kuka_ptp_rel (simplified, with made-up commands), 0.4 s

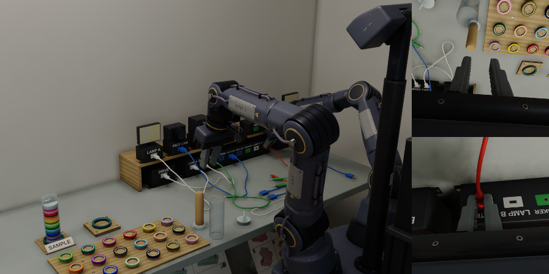R joints 17 46 16 66 -40 34 10, 714 -322 850, 58 -1 -82, 0 100 -1, 9. L joints -1 -18 4 107 -20 74 4, 338 289 1047, 31 -1 -95, 1 100 0, 25. Torso joints 398. Base. Camera -702 1106 1593, 74 -58 -34, -61 -79 0

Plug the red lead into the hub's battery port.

R: PTP_REL {A1 -0.15, A2 -0.17, A3 -0.31, A4 0.39, A5 -0.22, A6 -0.43, A7 0.40}
R: GRIP(24.1)
